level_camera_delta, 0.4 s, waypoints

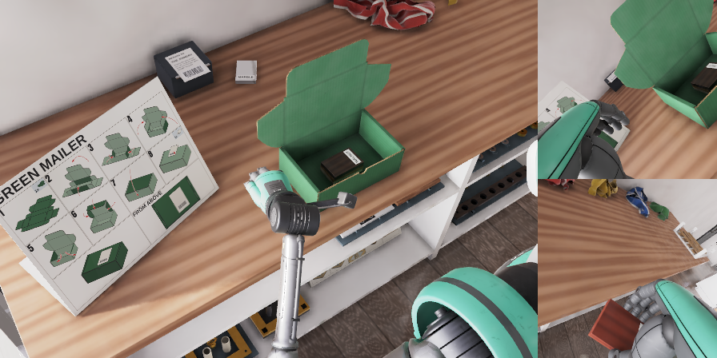R 685 962 980, 0 100 1, 36 -1 93, 51, tips 15 12 124, 21 77 125, 4 77 125, -12 77 122, -28 74 109. L 5 916 664, -8 97 23, 28 24 -93, 79, tips 15 0 124, 21 -94 125, 4 -94 125, -12 -95 122, -28 -96 107. Base. Camera 1924, -1 78 62, 100 1 0

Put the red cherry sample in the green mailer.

R352496471500470500485t501522497i500488498m500494499r500496499l500500500 L500500500500500500501t500500500i500500500m500500500r500500500l500500500 B500500500
